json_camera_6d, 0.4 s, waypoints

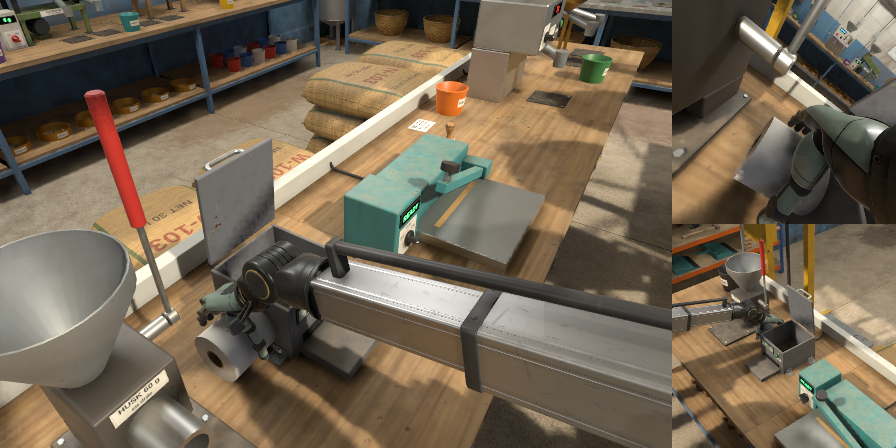R -183 203 788, 1 80 59, -83 -32 46, 96, tips 15 -25 116, 21 117 118, 4 118 119, -12 118 114. Camera 1407, -1 -81 -59
{"arm": {"position": [-0.183, 0.203, 0.788], "rotation": [-0.560, 0.498, -0.662, -0.828, -0.324, 0.457], "gripper": 0.096, "thumb": [0.015, -0.025, 0.116], "index": [0.021, 0.117, 0.118], "middle": [0.004, 0.118, 0.119], "ring": [-0.012, 0.118, 0.114]}}

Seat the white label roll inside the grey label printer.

{"arm": {"position": [-0.183, 0.213, 0.796], "rotation": [-0.561, 0.497, -0.662, -0.828, -0.325, 0.457], "gripper": 0.096, "thumb": [0.015, -0.023, 0.116], "index": [0.021, 0.118, 0.118], "middle": [0.004, 0.118, 0.119], "ring": [-0.012, 0.118, 0.115]}}
